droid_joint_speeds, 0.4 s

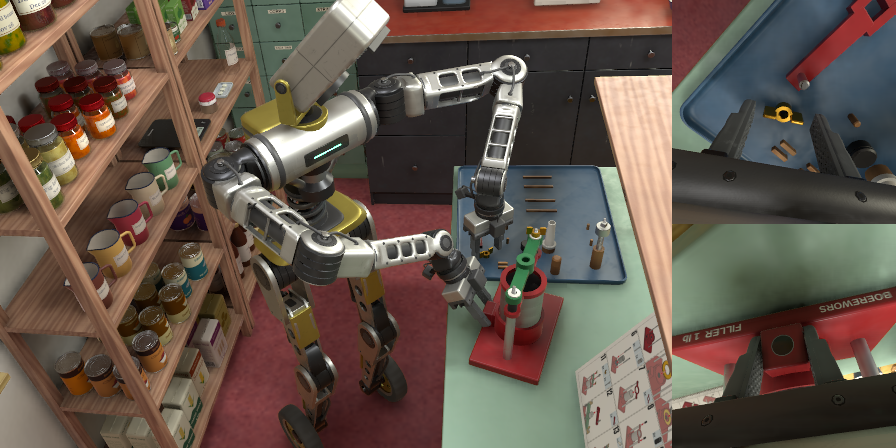R joints 86 -2 -114 85 -130 54 -99, 484 120 919, 51 26 -82, -45 89 0, 39. L joints 94 67 -120 123 -104 68 -133, 336 276 909, -1 0 -100, 19 98 0, 56. Torso joints 481. Base. Camera 1108 -613 2031, -65 39 -65, 60 79 -11

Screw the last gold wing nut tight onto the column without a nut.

[0.00, 0.00, 0.00, 0.00, 0.00, 0.00, 0.00, 0.75, -0.02, -0.01, -0.01, -0.01, -0.02, -0.02, 0.01, 0.70, 0.000, 0.000, 0.000, 0.000]
